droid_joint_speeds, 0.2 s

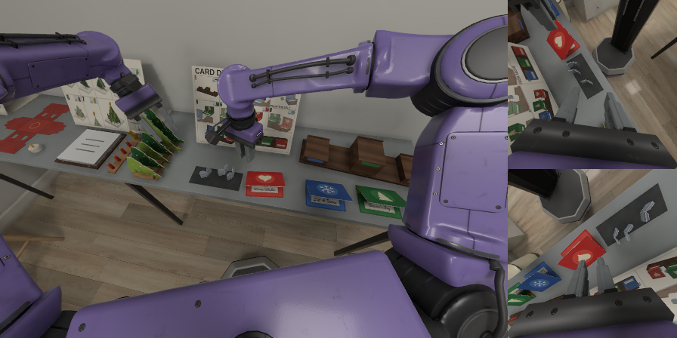R joints 132 18 59 100 -23 -90 134, 442 -42 172, -6 -4 -100, 70 71 -7, 20. L joints 138 16 18 71 37 -109 70, 529 185 221, -36 -38 -85, -50 85 -17, 46. Torso joints 693. Base. Camera 121 -11 576, 55 -9 -83, -16 -99 0

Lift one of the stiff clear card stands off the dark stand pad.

[-0.36, -0.63, -0.19, -0.56, -0.01, 0.34, 0.55, 0.79, -0.28, 0.10, 0.04, -0.15, 0.38, -0.15, 0.39, 0.51, 0.002, 0.000, 0.000, 0.00]
